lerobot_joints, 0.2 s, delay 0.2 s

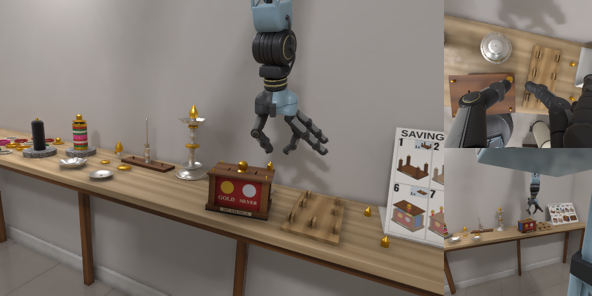R joints 40 57 3 103 -1 2 66, 652 -430 190, 28 -16 -95, -25 -96 9, 27, tips 0 -26 176, 30 125 157, 0 24 178, -30 124 158. Torso joints 788. Base. Camera -143 -328 363, 97 7 -23, 9 -99 6
{"j1.pos": 39.6, "j2.pos": 56.5, "j3.pos": 3.4, "j4.pos": 102.7, "j5.pos": -0.8, "j6.pos": 2.3, "j7.pos": 66.2, "grip.pos": 18, "thumb_x.pos": 0.0, "thumb_y.pos": -26.3, "thumb_z.pos": 175.8, "index_x.pos": 30.3, "index_y.pos": 124.7, "index_z.pos": 156.8, "middle_x.pos": 0.0, "middle_y.pos": 24.4, "middle_z.pos": 178.2, "ring_x.pos": -30.3, "ring_y.pos": 123.6, "ring_z.pos": 158.0, "t1.pos": 787.6, "forward.pos": 0.0, "left.pos": 0.0, "turn_left.pos": 0.0}

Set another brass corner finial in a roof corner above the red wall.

{"j1.pos": 44.4, "j2.pos": 58.0, "j3.pos": 1.4, "j4.pos": 100.7, "j5.pos": 2.4, "j6.pos": 2.7, "j7.pos": 67.9, "grip.pos": 18, "thumb_x.pos": 0.0, "thumb_y.pos": -26.6, "thumb_z.pos": 175.8, "index_x.pos": 30.3, "index_y.pos": 124.8, "index_z.pos": 156.9, "middle_x.pos": 0.0, "middle_y.pos": 25.0, "middle_z.pos": 178.2, "ring_x.pos": -30.3, "ring_y.pos": 125.3, "ring_z.pos": 156.0, "t1.pos": 787.6, "forward.pos": 0.0, "left.pos": 0.0, "turn_left.pos": 0.0}
